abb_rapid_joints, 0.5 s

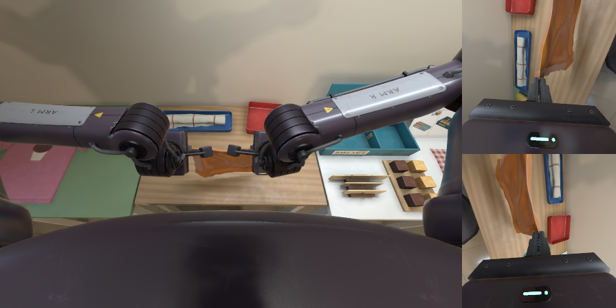R joints 96 32 -109 137 -75 -43 102, 395 -72 267, 56 13 -82, 83 -4 56, 2. L joints 85 47 -99 140 -84 -47 93, 394 136 268, 57 -4 -82, -82 -1 -57, 2. Torso joints 864. Base. Head 0 62. Camera 120 0 756, 47 0 -88, 0 -100 0
T_ROB_R: MoveAbsJ [96.1,32.3,-108.8,136.6,-75.1,-43.0,102.2], vmax, fine, tool0;
T_ROB_R: g_MoveTo 1.7;
T_ROB_L: MoveAbsJ [85.0,46.7,-98.6,140.4,-83.9,-46.8,92.8], vmax, fine, tool0;
T_ROB_L: g_MoveTo 2.3;
Set_torso [864.5];
Set_base [0.0,0.0,0.0];
Set_head [0.0,62.0];

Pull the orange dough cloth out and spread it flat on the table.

T_ROB_R: MoveAbsJ [95.7,39.2,-111.2,136.5,-71.4,-43.2,93.4], vmax, fine, tool0;
T_ROB_R: g_MoveTo 2.0;
T_ROB_L: MoveAbsJ [88.9,40.4,-103.9,135.8,-77.6,-44.7,93.2], vmax, fine, tool0;
T_ROB_L: g_MoveTo 5.1;
Set_base [0.0,-0.1,0.0];
Set_head [0.0,61.9];
